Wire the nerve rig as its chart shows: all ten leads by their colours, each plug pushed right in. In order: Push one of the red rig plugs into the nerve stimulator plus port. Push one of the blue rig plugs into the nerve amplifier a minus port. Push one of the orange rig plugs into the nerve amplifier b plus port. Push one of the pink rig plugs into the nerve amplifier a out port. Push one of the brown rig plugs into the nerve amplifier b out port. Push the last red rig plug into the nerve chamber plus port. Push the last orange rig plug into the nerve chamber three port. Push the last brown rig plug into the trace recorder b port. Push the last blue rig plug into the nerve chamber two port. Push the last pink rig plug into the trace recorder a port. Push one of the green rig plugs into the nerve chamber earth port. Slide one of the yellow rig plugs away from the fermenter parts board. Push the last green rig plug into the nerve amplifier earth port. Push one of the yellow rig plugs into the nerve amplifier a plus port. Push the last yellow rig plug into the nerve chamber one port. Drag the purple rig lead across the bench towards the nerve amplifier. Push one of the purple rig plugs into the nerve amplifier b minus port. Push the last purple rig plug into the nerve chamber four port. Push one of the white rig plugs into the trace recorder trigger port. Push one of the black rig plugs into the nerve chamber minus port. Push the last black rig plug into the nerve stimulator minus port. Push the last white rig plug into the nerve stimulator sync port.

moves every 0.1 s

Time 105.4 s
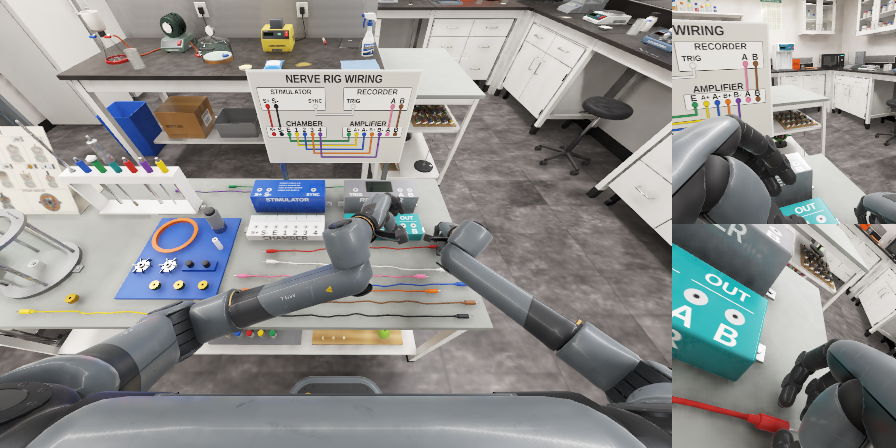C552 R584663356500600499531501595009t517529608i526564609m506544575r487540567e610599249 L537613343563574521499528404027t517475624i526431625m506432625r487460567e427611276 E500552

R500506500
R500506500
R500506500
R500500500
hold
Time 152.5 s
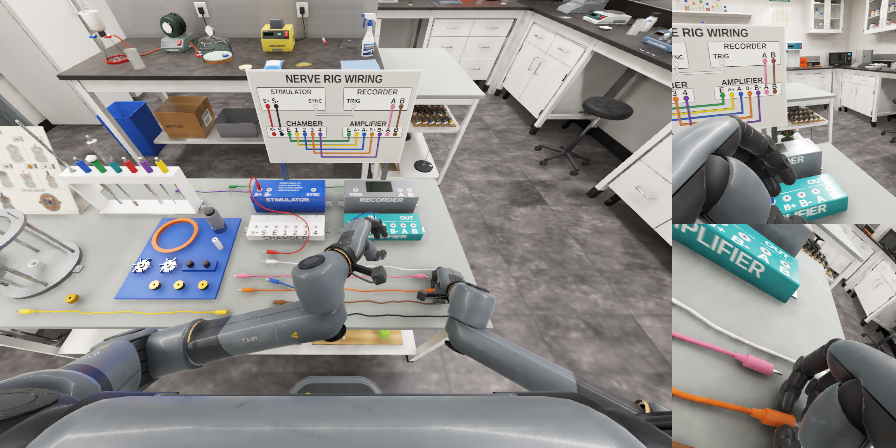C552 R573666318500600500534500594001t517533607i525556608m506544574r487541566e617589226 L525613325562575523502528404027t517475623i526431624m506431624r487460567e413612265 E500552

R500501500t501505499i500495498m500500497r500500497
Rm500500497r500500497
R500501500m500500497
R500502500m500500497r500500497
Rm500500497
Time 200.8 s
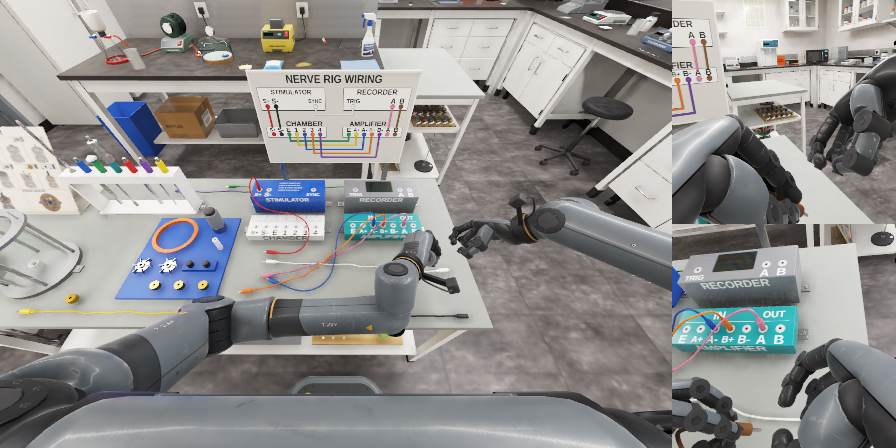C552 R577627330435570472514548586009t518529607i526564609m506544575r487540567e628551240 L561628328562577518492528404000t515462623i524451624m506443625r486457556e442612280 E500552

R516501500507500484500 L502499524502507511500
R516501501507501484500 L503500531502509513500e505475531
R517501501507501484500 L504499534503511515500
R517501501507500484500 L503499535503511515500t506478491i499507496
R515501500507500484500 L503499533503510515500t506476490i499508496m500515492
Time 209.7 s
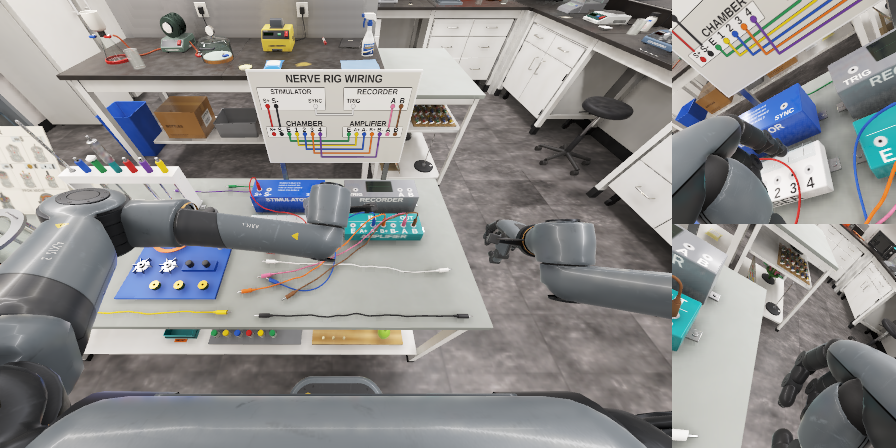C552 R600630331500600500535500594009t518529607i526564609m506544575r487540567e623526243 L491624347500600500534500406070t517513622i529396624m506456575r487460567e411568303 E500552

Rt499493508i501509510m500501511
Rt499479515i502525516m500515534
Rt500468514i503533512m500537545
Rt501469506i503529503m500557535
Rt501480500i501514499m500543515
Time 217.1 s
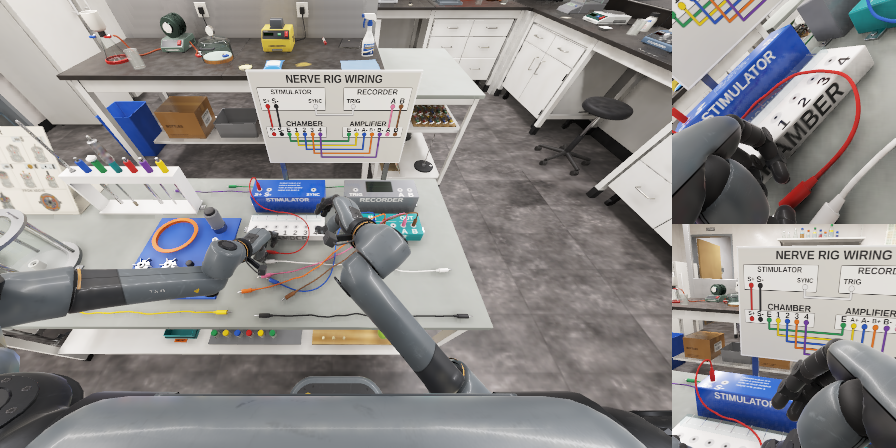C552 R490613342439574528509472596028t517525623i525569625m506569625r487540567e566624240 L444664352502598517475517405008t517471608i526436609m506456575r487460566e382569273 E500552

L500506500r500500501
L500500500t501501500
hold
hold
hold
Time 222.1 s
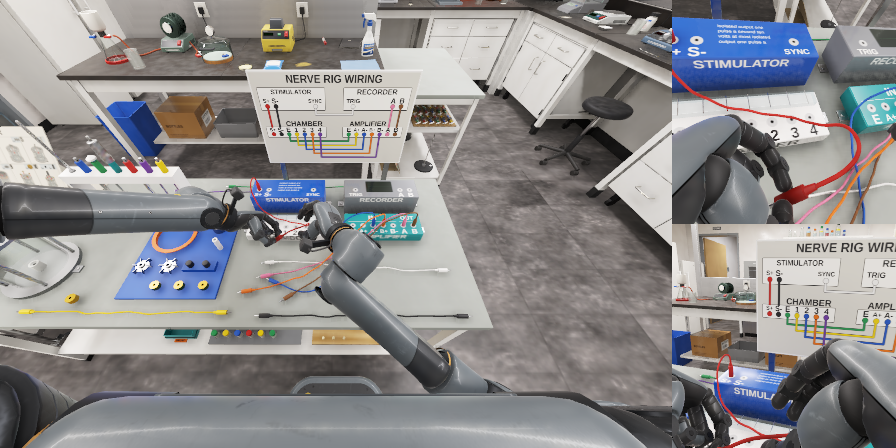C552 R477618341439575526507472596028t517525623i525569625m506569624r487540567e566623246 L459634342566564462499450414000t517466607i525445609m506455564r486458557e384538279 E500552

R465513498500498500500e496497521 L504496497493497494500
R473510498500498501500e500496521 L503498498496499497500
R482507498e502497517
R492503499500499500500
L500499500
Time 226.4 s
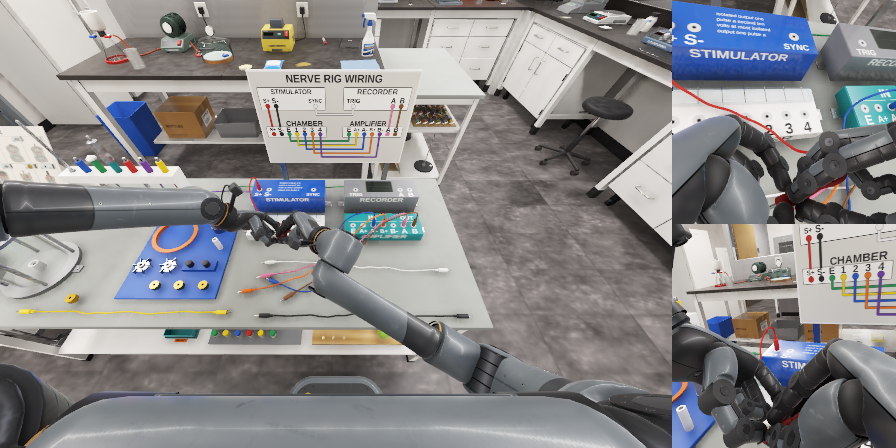C552 R464628341428570505494487599000t517537623i524552624m506556625r486542556e569620259 L460633341569560460499445416003t517469608i525444609m506455564r486458557e384539279 E500552

Lt500505500i501492500m500500502r500501502
Lt501503500m500501505r500501505
Lt501501500m500502507r500502506
Lm500501507r500501506
Lm500500505r500501505
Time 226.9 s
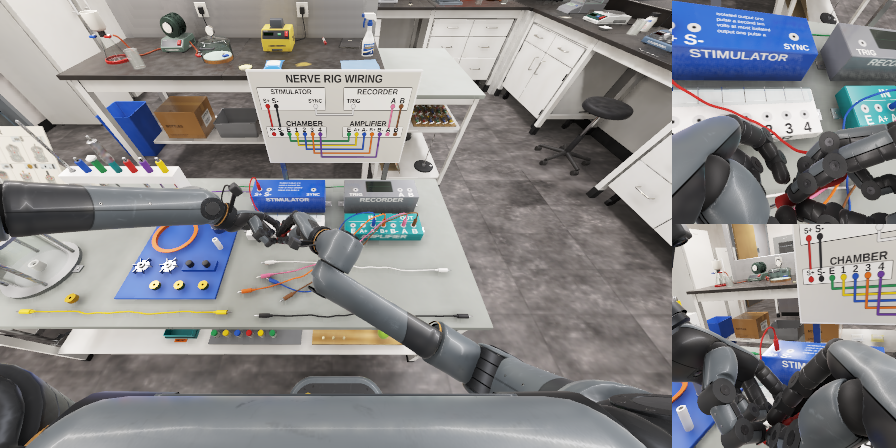C552 R464628341428570505494487599000t517537623i524552624m506556625r486542556e569620259 L460633341569560460499445416009t517472608i525436609m506457572r487460564e384539279 E500552

Lm500499504
L498498501m500500502r500500502
L492493504
L486488508
L483485510
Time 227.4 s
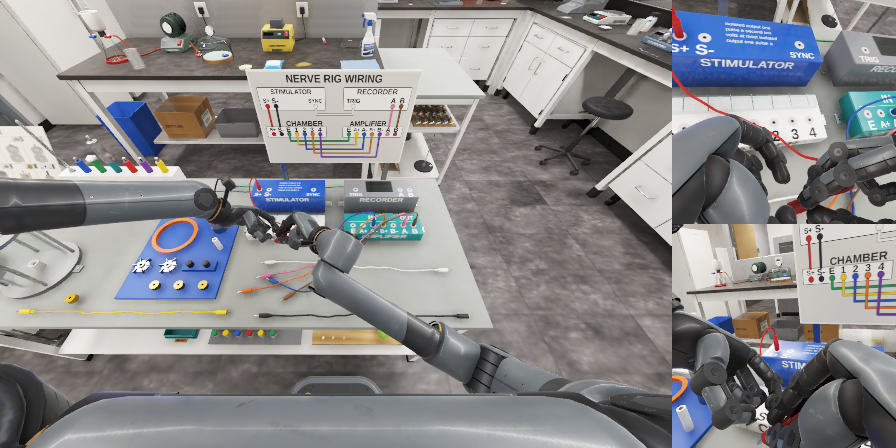C552 R464628341428570505494487599000t517537623i524552624m506556625r486542556e569620259 L456630343569560460499445416009t517472608i525436609m506456575r487460566e383539278 E500552

L483485509
L490491506
L497497502
hold
hold
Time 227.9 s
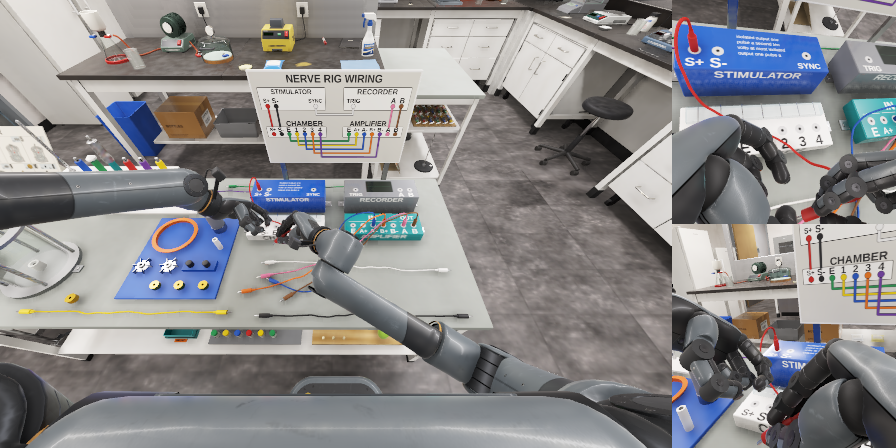C552 R464628341428570505494487599000t517537623i524552624m506556625r486542556e569620259 L452626346569560460499445416009t517472608i525436609m506456575r487460566e382538276 E500552

L493501498502499503500
R499500500500499499500 L485503495503498507500e497490491
R495500504502498497500 L477504491505497512500e495487485
R491499508503497493500 L471505489506496515500e493487479
R485499514505494489500 L469505488507495516500
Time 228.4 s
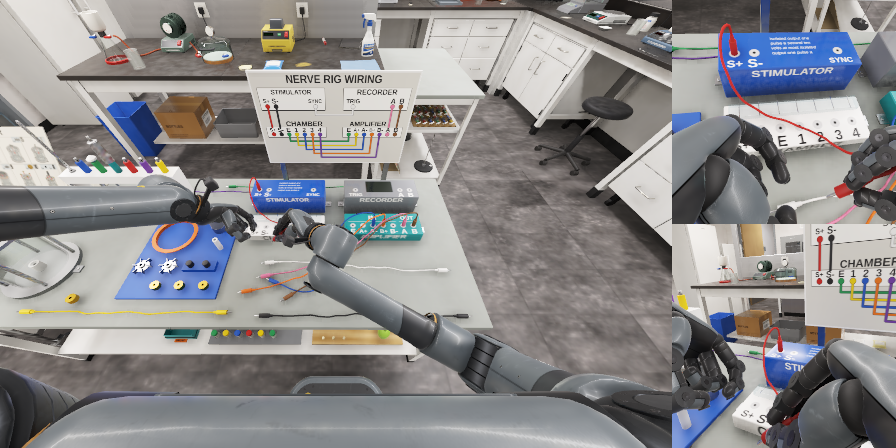C552 R461628343432573505490485598000t517537623i524552624m506556625r486542556e567619263 L442628343560573467511452413009t517472608i525436609m506456575r487460566e379533270 E500552

R480499518507492486500 L469506488507495516500
R478499520507492485500t502521492i499489495m500488494r500501500 L470506489507496516500
R478498520507492485500t503524490i499487494m500487493e482479539 L470507489506496516500
R478498519507492485500t503526489i499486494m500485493e486471543 L469507488506496516500
R478498519508492485500t504528487i499486493m500485492e484468541 L470506489507496516500
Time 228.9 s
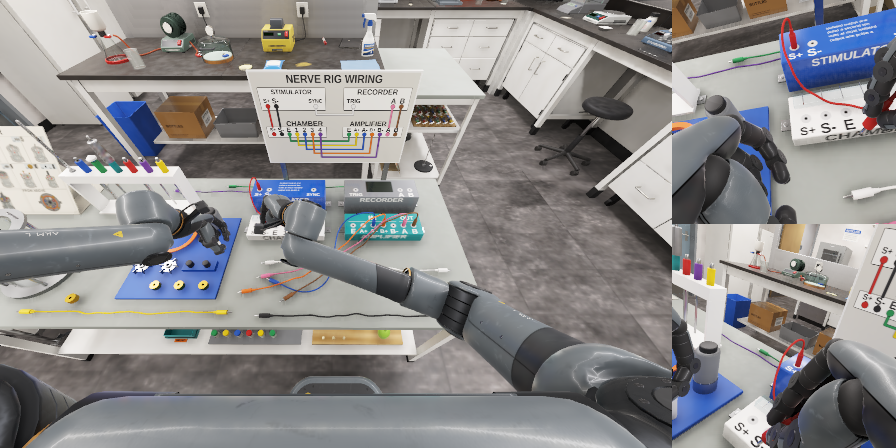C552 R450628354456589507469477592000t517537623i524551624m506556625r486543556e559608284 L423633336535592483532471410009t517472608i525436609m506456575r487460566e376532257 E500552

R479499520508492484500 L470506489507496517500
R479499519507492484500i499486494m500484492 L470507488507496517500
R478499519507492485500 L469507489507496516500
R477499519507492485500 L471507489507496516500
R477501519507492485500 L477506491506497513500
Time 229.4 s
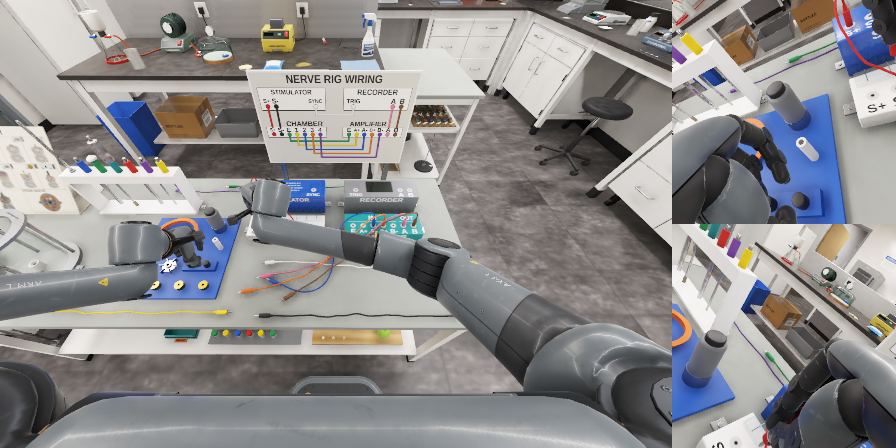C552 R439628365482597515448478583000t516538623i523545622m506557626r486543556e544593298 L406637331506600497545495411009t517472608i525436609m506456575r487460566e374533250 E500552

R478507518507492486500 L484504494504498509500
R482521514506493488500e468476505 L490502497502499505500
R487535510505495491500e471479502
R494535507503497495500e480488498 L500500500
R499528502e489497496
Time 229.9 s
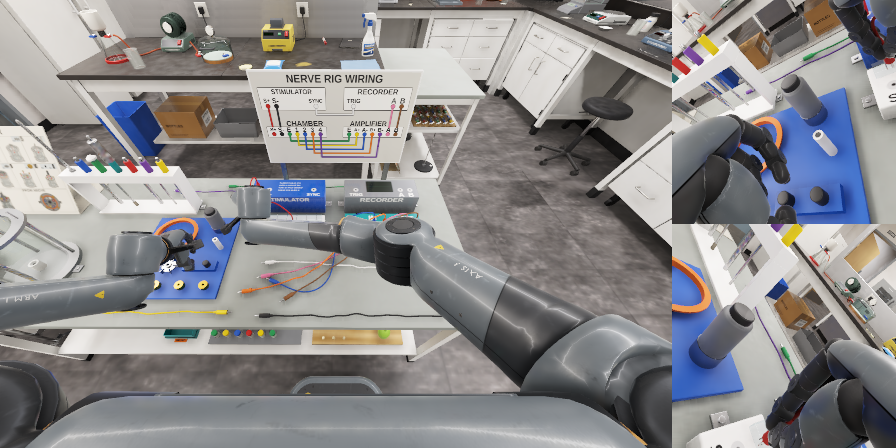C552 R432640371498598522437482576000t515538623i523546623m506557626r486543556e527581300 L402637330500600500546500411009t517472608i525436609m506456575r487460566e374534248 E500552

R501516499t505525489i499492496e496501498
Rt504520493i500495498m500486494e500501499
hold
Rm500486493
Ri499494497m500485493
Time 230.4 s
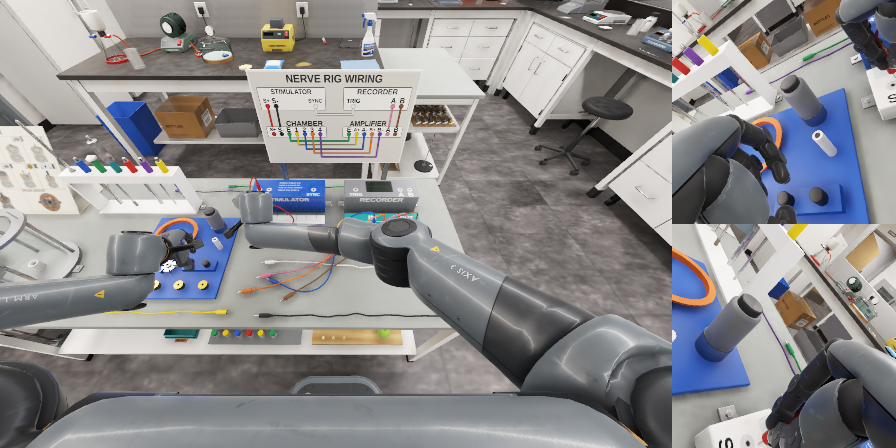C552 R432644371497598522437481576000t515538623i523546623m506558626r486543556e526581300 L402637330500600500546500411009t517472608i525436609m506456575r487460566e374533248 E500552

R500501500500500501500
R500502499499500503500
R499502497499500505500t504521492e506501502
R498502497499500505500
R499504499499500503500
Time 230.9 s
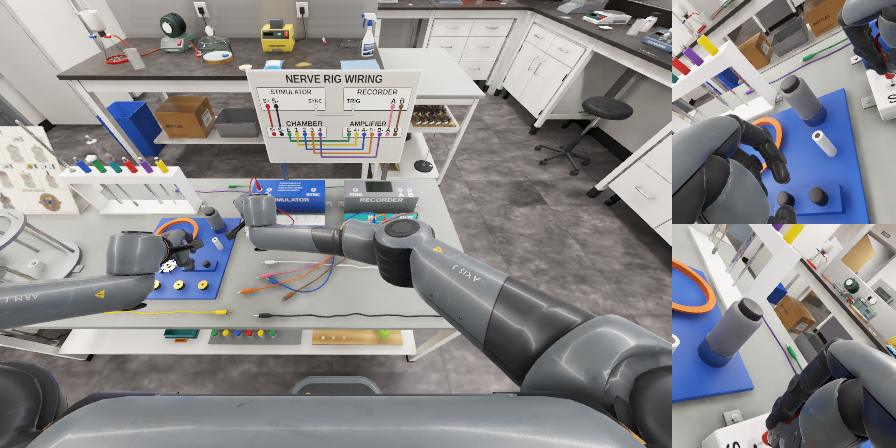C552 R431645370491598520439479576000t515538623i523546623m506558626r486543556e528582300 L402637330500600500546500411009t517472608i525436609m506456575r487460566e374534249 E500552

R500506500e498498500
R500506501e497496501
R500505502e497496501
R501505500e498498500
R501505499t504522491i499493497m500484492e499499500
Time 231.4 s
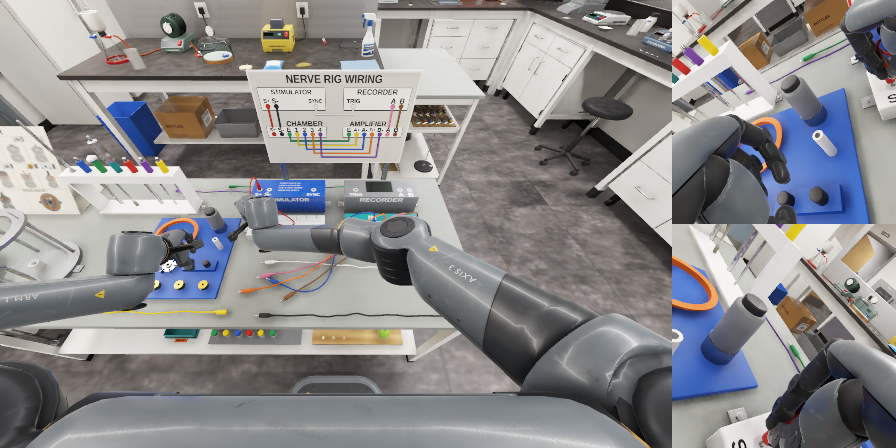C552 R431647371491597520439478576000t515538623i523546623m506558626r486543556e527581300 L402637330500600500546500411009t517472608i525436609m506456575r487460566e374534249 E500552

R501505500t505525489i499491496m500483491
Rt505527488i499490496m500481491
Rt505529487i499489495m500481490
hold
R501503500m500481490
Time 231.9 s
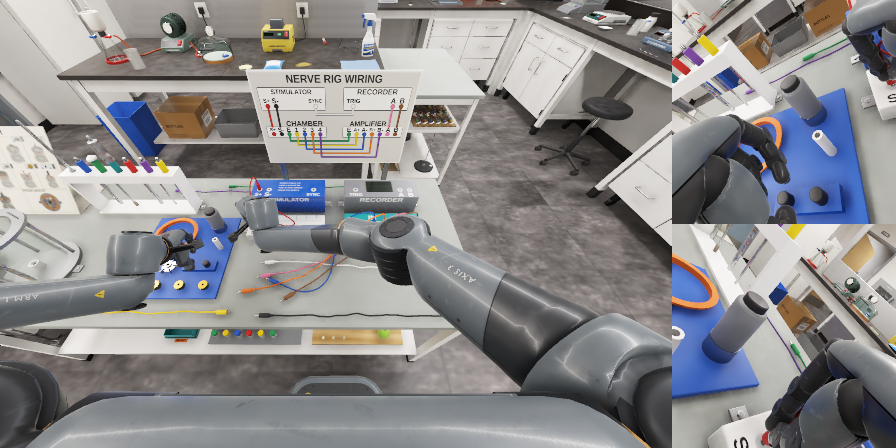C552 R431648371491597520439478576000t515538623i523545623m506557626r486543556e526581300 L402637330500600500546500411009t517472608i525436609m506456575r487460566e374534249 E500552

R501504500
R501506499e499499500
R501508499e498498500
R502510499e498499499
R502511499e498501498
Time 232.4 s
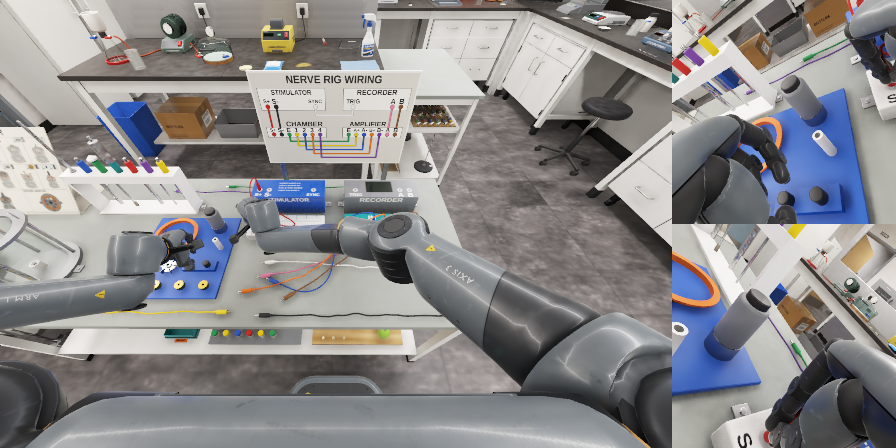C552 R431649371490597521439478576000t514539623i523545623m506558626r486543556e526580301 L402637330500600500546500411009t517472608i525436609m506456575r487460566e374534249 E500552

R502512500e497501498
R501512500e497501498
R501510500e497501498
R501511500
R500511500
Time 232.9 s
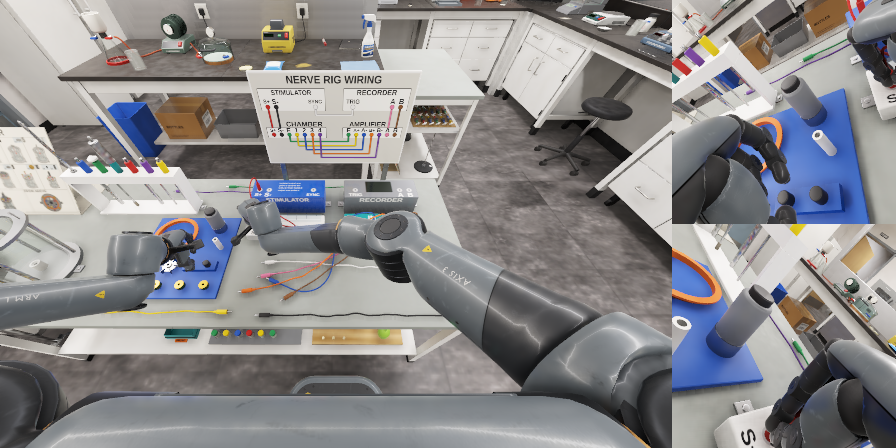C552 R431651371490597521439477576000t514539623i523545623m506558626r486543556e525579301 L402637330500600500546500411009t517472608i525436609m506456575r487460566e374534250 E500552

hold
hold
R501505500t507527487i499491495
R501499500t505517493i500500499m500488494r500499503
R500498500t504498499i501513502m500501497r500499505 L500501501
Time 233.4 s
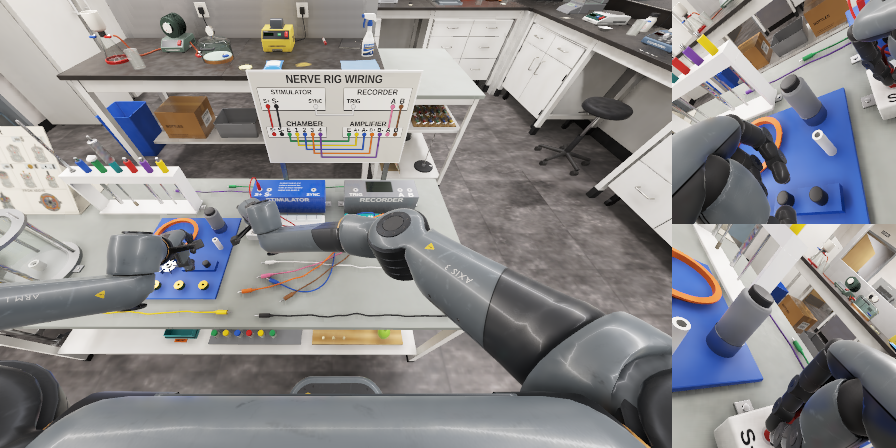C552 R432650370491597520439478576000t514539623i523546622m506559627r487543558e526578301 L402638330500600500546500411009t517472608i525436609m506456575r487460566e374534249 E500552

R500497500t503487501i502524504m500510499r500497507 L502500500
R500488500t503485501i502522503m500510498r500499506 L505501498500499500500
R502478501t501488501i502517500m500508499r500499506 L509503496
R510469503i501506499m500503500e523478517 L514505494
R522465504500500501500t500499500i500501499m500499500e534474522 L519507494
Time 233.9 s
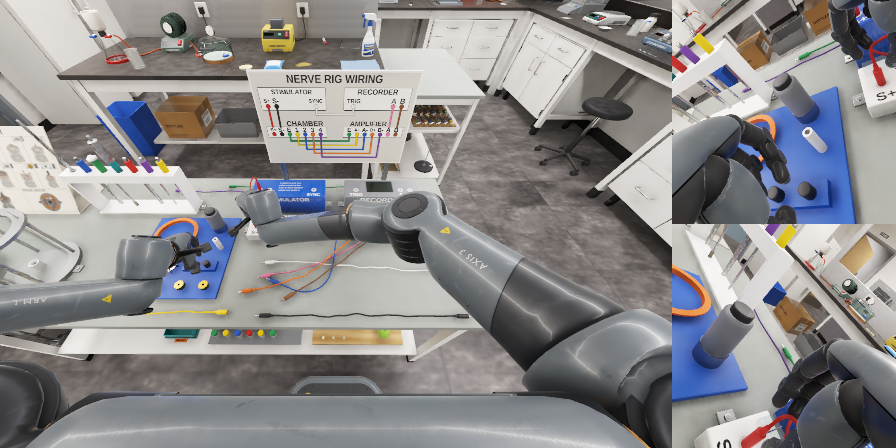C552 R433642370491597520439478576029t517525623i526570625m506570624r487540567e532573306 L406639328500600500547500412009t517472608i525436609m506456575r487460566e374535250 E500552

R535471504500501502500i500499500m500499500 L523507497
R544480501499503503500m500499500 L524507501500499501500
R543485489497505507500r500500499 L523507502
R536485477496508511500 L522508502500499500500e504509522
R529486470496510513500 L522508500e505508522
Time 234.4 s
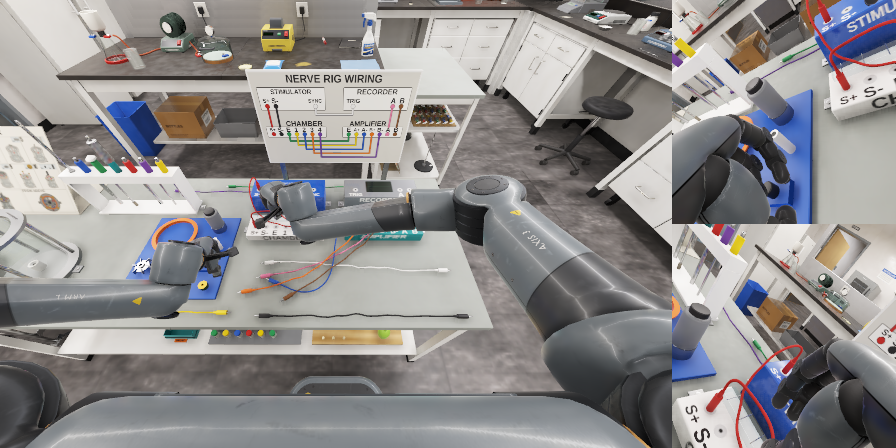C552 R454629365480596519450473582027t517525623i526569624m506569625r487540566e559569311 L419643328500600500549500413009t517472608i525436609m506456575r487460566e375540260 E500552

R523487467496510514500 L522508499500499500500e506510522
R521487466496510514500 L522509497e506512520
R521487466496511514500e534517484 L521510496e506511519
R521487467496511514500e532517482 L518512493
R521487466496510514500e530518479 L515514490500499500500
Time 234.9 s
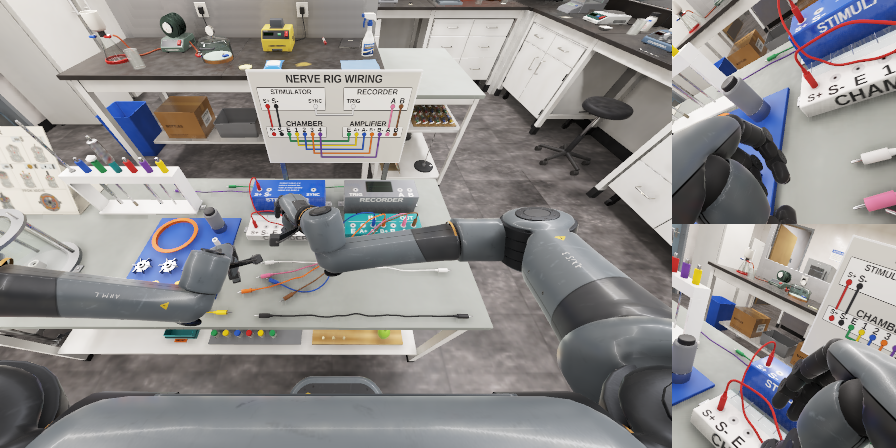C552 R465621347459589519474469591027t517525623i526569624m506569625r487540566e579578303 L430649326500600500549500413009t517472608i525436609m506456575r487460566e378545271 E500552

R521487466497510514500e528519477 L510516487
R521487466497511514500e526519475 L506517485
R520488466496511514500e523519474 L503517484
R519488467496510514500e521517474 L501516484
R516490473497508512500e516514477 L500515489
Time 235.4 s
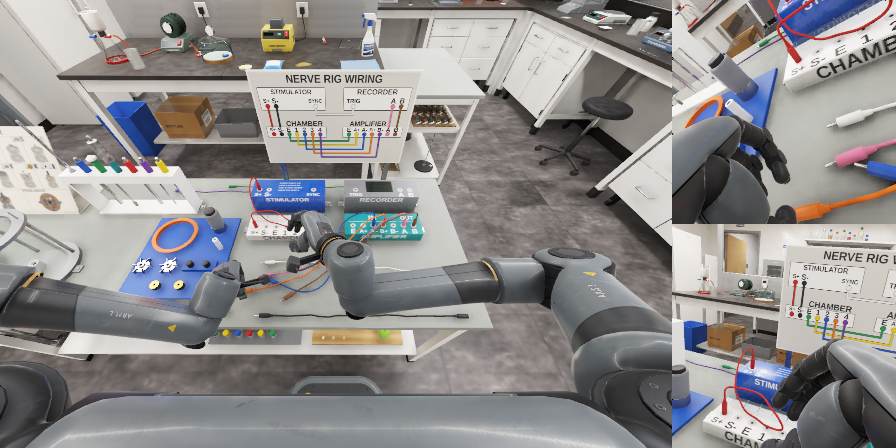C552 R475614330441577524500471596027t517525623i526569624m506569625r487540566e593587290 L432658318500600499550500413009t517472608i525436609m506456575r487460566e380552274 E500552

R512493481498506508500e511510483 L500512497
R506497490499504504500e505505491 L500507500
Re501502497
hold
hold
L500500500
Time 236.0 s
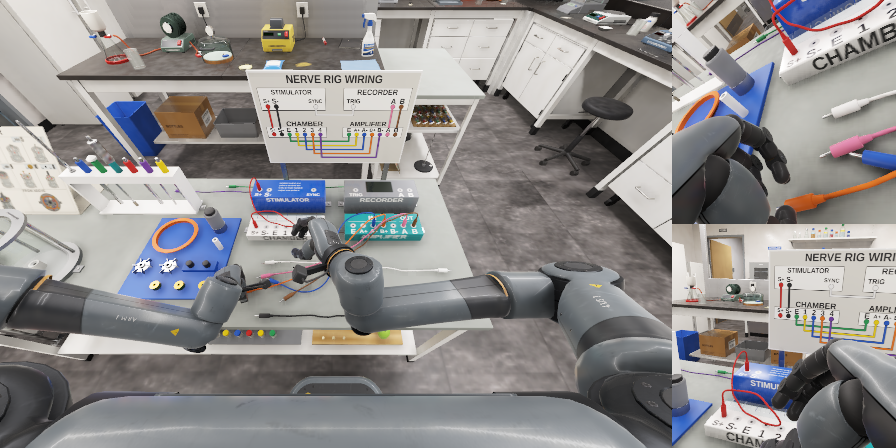C552 R478613326438575526506472596027t517525623i526569624m506569625r487540566e596590285 L432661318500600499550500413009t517472608i525436609m506456575r487460566e380554274 E500552

L500502500
L501505500
L501506499500501500500
L501505499
L500505500
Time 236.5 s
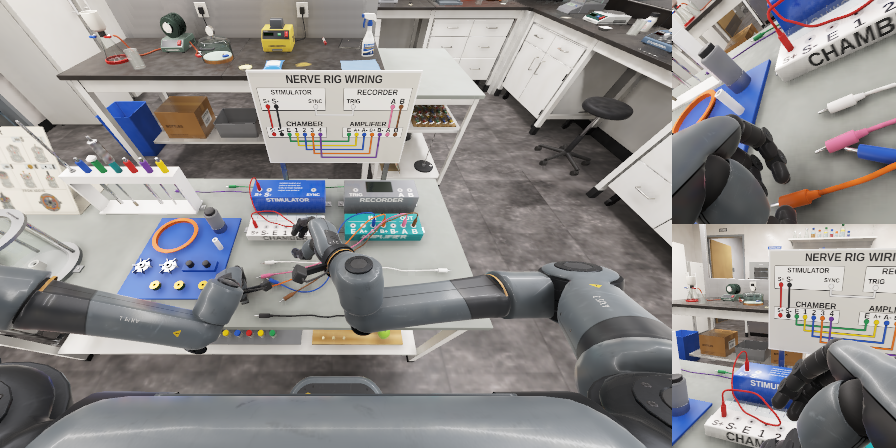C552 R478613326438575526506472596027t517525623i526569624m506569625r487540566e596590285 L432663317500600499549500413009t517472608i525436609m506456575r487460566e381556275 E500552

L500506500
L500506500
L500505500
L500505500
L500506500
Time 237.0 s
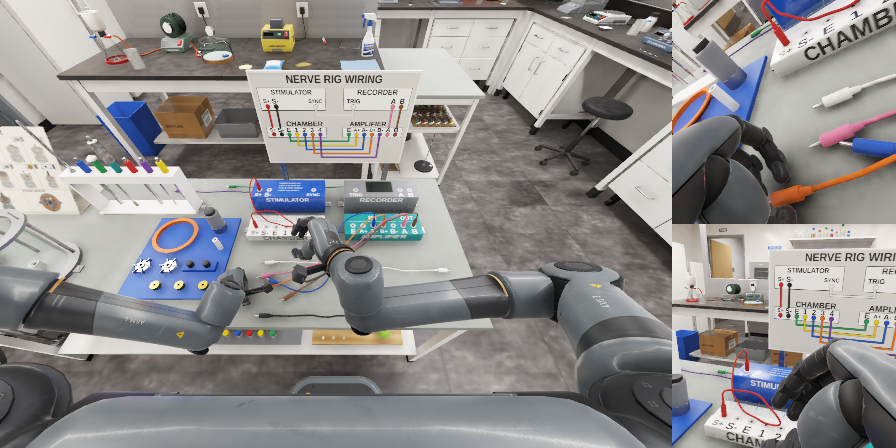C552 R478613326438575526506472596027t517525623i526569624m506569625r487540566e596590285 L432666318500600500549500413009t517472608i525436609m506456575r487460566e381558276 E500552

L500500500
hold
hold
hold
hold
